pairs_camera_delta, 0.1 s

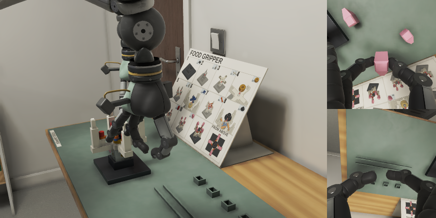R -25 86 673, 4 95 32, -66 -21 72, 14, tips 0 -17 129, 23 102 129, 0 15 131, -23 102 129. L -91 -14 1128, 4 95 32, 11 -32 94, 17, tips 0 18 144, 23 -86 142, 0 -16 145, -23 -89 140. Base. Camera 479, -4 -95 -32

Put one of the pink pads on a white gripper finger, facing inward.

R: position x=+0 y=+0 z=+0 grip=+1 thumb thumb_x=+0 thumb_y=+0 thumb_z=+0 index index_x=+0 index_y=+0 index_z=+0 middle middle_x=+0 middle_y=+0 middle_z=+0 ring ring_x=+0 ring_y=+0 ring_z=+0 | L: position x=-12 y=-36 z=-38 rotation rx=+0.2 ry=+11.8 rz=+4.5 grip=-15 thumb thumb_x=+0 thumb_y=-19 thumb_z=-9 index index_x=+0 index_y=-2 index_z=-1 middle middle_x=+0 middle_y=+27 middle_z=-14 ring ring_x=+0 ring_y=+0 ring_z=+0 | base forward=+0 left=+0 turn_left=+0.0
